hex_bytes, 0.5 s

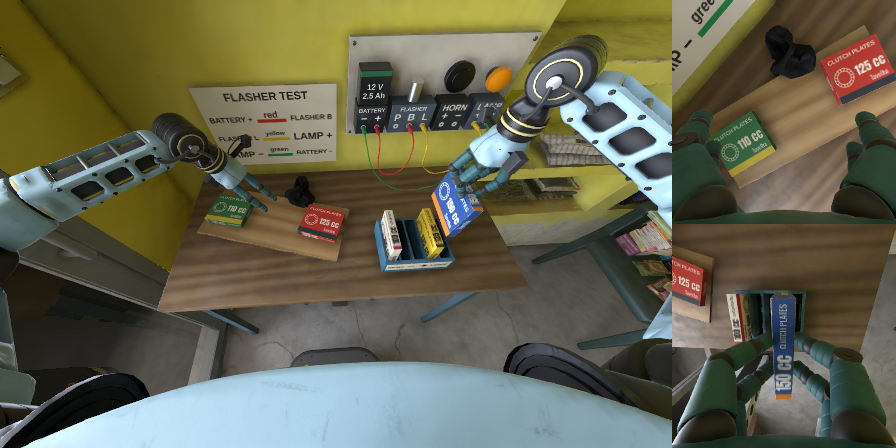R 277 352 329, -7 100 4, 99 7 8, 15, tips 18 -16 130, 19 15 130, -19 15 131, -19 -16 131. L -231 453 422, 21 92 33, 73 7 -68, 112, tips 19 79 123, 19 -79 123, -19 -78 124, -19 78 124. Base. Head -4 56. Camera 619, 0 83 55, 100 0 0

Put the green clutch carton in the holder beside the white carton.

7E186A92E7B07C881DFFF80080080080080080080080080080080080060A52A93682A56843F0008007EF80580081080180080C8068007F1804800800800800800
